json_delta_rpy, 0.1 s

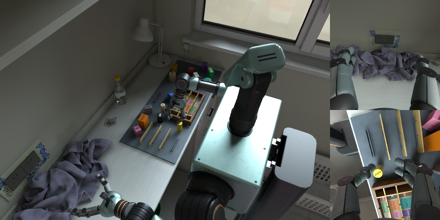R 403 -359 127, 5 31 -95, 99 -17 0, 41, tips 0 -30 145, 12 29 147, -12 29 146. L 481 247 316, 98 0 -19, 0 -100 0, 126, tips 0 75 145, 12 -74 147, -12 -74 147. Base. Camera 42 473 1210, 30 -60 -74, -90 -44 -1

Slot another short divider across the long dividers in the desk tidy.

{"right": {"position": {"x": 3.7, "y": 8.3, "z": -1.5}, "rotation": {"roll": -4.1, "pitch": 0.4, "yaw": 0.3}}}
